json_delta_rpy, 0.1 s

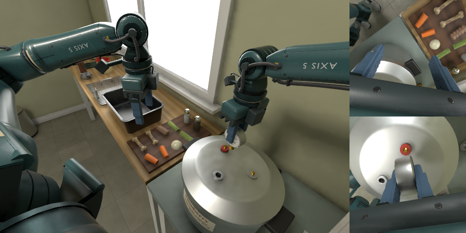R 464 93 1096, 0 0 -100, 89 -46 0, 24. L 361 332 1149, 1 0 -100, 90 43 1, 78. Base. Head 35 38. Camera 101 49 1420, 65 45 -61, 57 -82 0

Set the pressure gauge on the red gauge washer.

{"right": {"position": {"x": 1.5, "y": 2.2, "z": -1.2}, "grip": 0.12}}
